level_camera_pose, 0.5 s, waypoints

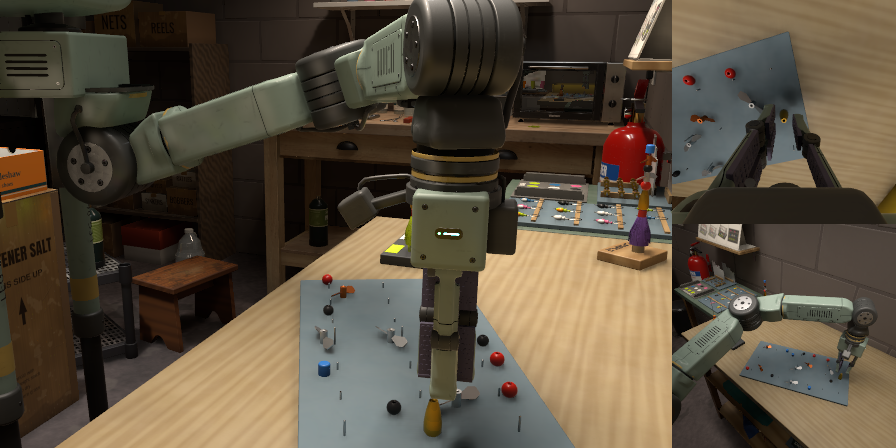R 87 240 480, 0 100 0, -22 0 -98, 22. Base. Camera 310, 0 25 97, 100 0 0
R522560370500600500478500402022 B500500500

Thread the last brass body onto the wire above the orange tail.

R522568370500600500478500402021
